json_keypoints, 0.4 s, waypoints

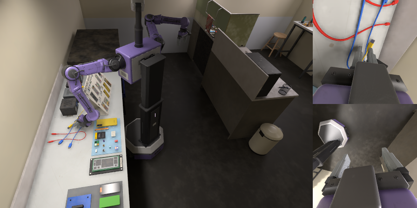R 78 -613 325, 0 0 -100, 0 -100 0, 94. L 88 624 31, 56 52 -65, 47 44 76, 17. Base. Camera -897 846 1154, 46 -54 -71, -72 -69 6
{"right": {"points": [77.6, -613.4, 445.4, 77.7, -556.4, 325.4, 77.7, -670.4, 325.4]}, "left": {"points": [21.3, 561.4, 109.0, 96.7, 632.3, 45.5, 79.2, 615.8, 17.1]}, "base": [0.0, 0.0, 0.000]}

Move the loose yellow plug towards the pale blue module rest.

{"right": {"points": [77.6, -612.9, 445.6, 77.7, -555.9, 325.6, 77.6, -669.9, 325.6]}, "left": {"points": [62.7, 600.6, 145.2, 108.5, 643.2, 41.1, 83.4, 619.7, 27.1]}, "base": [0.1, 0.0, 0.000]}
